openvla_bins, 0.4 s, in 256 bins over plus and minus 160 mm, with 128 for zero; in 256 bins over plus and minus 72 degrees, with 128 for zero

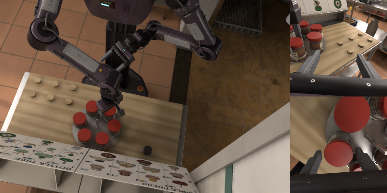R -165 61 1346, -13 42 90, -76 54 -36, 73. L -175 -142 1375, -76 65 -3, -64 -73 25, 79. Base. Camera 2227, 13 -42 -90

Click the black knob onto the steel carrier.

128 127 128 128 128 128 169 128 128 128 128 128 128 183 128 128 128
